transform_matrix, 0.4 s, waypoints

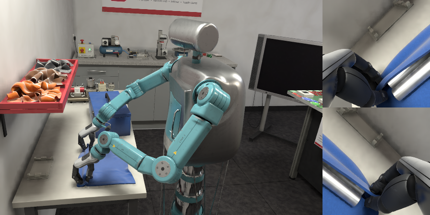R 521 -154 20, 0 0 -100, 100 -1 0, 2, tips 15 36 125, 22 53 126, 4 53 126. L 521 104 19, 0 0 -100, -100 1 0, 9, tips 15 -35 124, 21 -60 125, 4 -58 125. Base. Camera 441 1133 768, -21 -91 -37, -98 20 6
right matrix: 0.010 1.000 0.003 0.521 1.000 -0.010 0.000 -0.154 0.000 0.003 -1.000 0.020; gripper: 0.002; thumb: 0.015 0.036 0.125; index: 0.022 0.053 0.126; middle: 0.004 0.053 0.126
left matrix: -0.011 -1.000 -0.002 0.521 -1.000 0.011 0.002 0.104 -0.002 0.002 -1.000 0.019; gripper: 0.009; thumb: 0.015 -0.035 0.124; index: 0.021 -0.060 0.125; middle: 0.004 -0.058 0.125
base: 0.000 0.000 0.000

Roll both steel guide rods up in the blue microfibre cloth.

right matrix: 0.010 1.000 -0.002 0.520 1.000 -0.010 0.000 -0.155 -0.001 -0.002 -1.000 0.019; gripper: 0.000; thumb: 0.016 0.051 0.121; index: 0.020 0.041 0.122; middle: 0.004 0.046 0.124
left matrix: -0.010 -1.000 -0.005 0.521 -1.000 0.010 0.003 0.104 -0.003 0.005 -1.000 0.018; gripper: 0.000; thumb: 0.015 -0.041 0.124; index: 0.021 -0.053 0.125; middle: 0.004 -0.052 0.125
